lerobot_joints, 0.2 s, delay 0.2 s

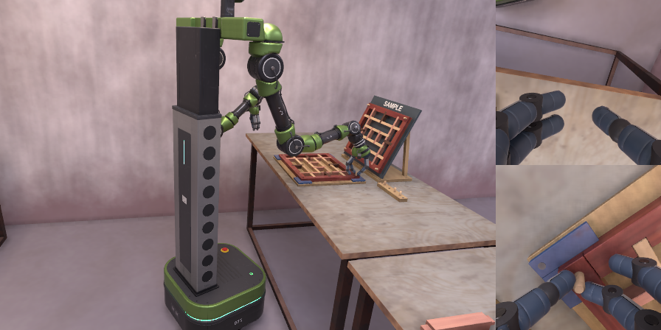R joints 12 19 86 -24 -75 -137, 615 -369 39, 1 4 -100, -60 80 3, 15, tips 0 -11 145, 12 34 147, -12 8 145. L joints -2 -4 132 -41 -103 -121, 440 286 145, 14 3 -99, 28 96 7, 23, tips 0 21 145, 12 -20 147, -12 -19 146. Torso joints 626. Base. Camera -869 -1398 677, 57 75 -34, 81 -59 5
{"right_j1.pos": 11.7, "right_j2.pos": 18.9, "right_j3.pos": 86.2, "right_j4.pos": -24.0, "right_j5.pos": -74.6, "right_j6.pos": -137.4, "right_grip.pos": 12, "right_thumb_x.pos": 0.0, "right_thumb_y.pos": -10.9, "right_thumb_z.pos": 145.2, "right_index_x.pos": 11.5, "right_index_y.pos": 34.3, "right_index_z.pos": 146.9, "right_middle_x.pos": -11.5, "right_middle_y.pos": 8.3, "right_middle_z.pos": 145.1, "left_j1.pos": -1.6, "left_j2.pos": -3.7, "left_j3.pos": 132.0, "left_j4.pos": -41.4, "left_j5.pos": -103.2, "left_j6.pos": -121.3, "left_grip.pos": 18, "left_thumb_x.pos": 0.0, "left_thumb_y.pos": 20.7, "left_thumb_z.pos": 145.3, "left_index_x.pos": 11.5, "left_index_y.pos": -19.7, "left_index_z.pos": 146.8, "left_middle_x.pos": -11.5, "left_middle_y.pos": -19.4, "left_middle_z.pos": 146.4, "t1.pos": 625.9, "forward.pos": 0.0, "left.pos": 0.0, "turn_left.pos": 0.0}

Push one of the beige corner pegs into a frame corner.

{"right_j1.pos": 11.7, "right_j2.pos": 18.8, "right_j3.pos": 85.4, "right_j4.pos": -24.1, "right_j5.pos": -73.8, "right_j6.pos": -136.9, "right_grip.pos": 0, "right_thumb_x.pos": 0.0, "right_thumb_y.pos": -8.4, "right_thumb_z.pos": 144.7, "right_index_x.pos": 11.5, "right_index_y.pos": 34.0, "right_index_z.pos": 146.7, "right_middle_x.pos": -11.5, "right_middle_y.pos": 3.1, "right_middle_z.pos": 142.9, "left_j1.pos": -1.6, "left_j2.pos": -3.6, "left_j3.pos": 131.9, "left_j4.pos": -41.4, "left_j5.pos": -103.3, "left_j6.pos": -121.3, "left_grip.pos": 18, "left_thumb_x.pos": 0.0, "left_thumb_y.pos": 21.1, "left_thumb_z.pos": 145.7, "left_index_x.pos": 11.5, "left_index_y.pos": -18.9, "left_index_z.pos": 146.8, "left_middle_x.pos": -11.5, "left_middle_y.pos": -19.1, "left_middle_z.pos": 146.4, "t1.pos": 625.8, "forward.pos": 0.0, "left.pos": 0.0, "turn_left.pos": 0.0}
